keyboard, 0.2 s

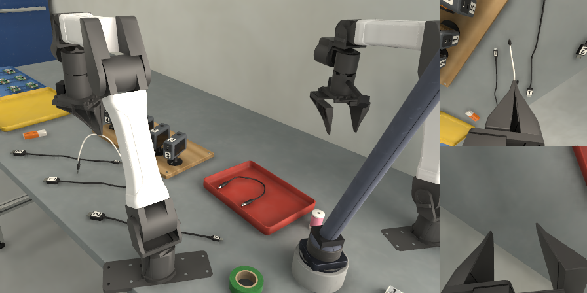R 354 430 919, 3 100 0, -97 3 -23, 75. L -263 440 843, -1 100 2, -20 2 -98, 0. Camera 563, 3 48 88, 100 -7 0

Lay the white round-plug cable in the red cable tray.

L> d46 r15 s13 e6
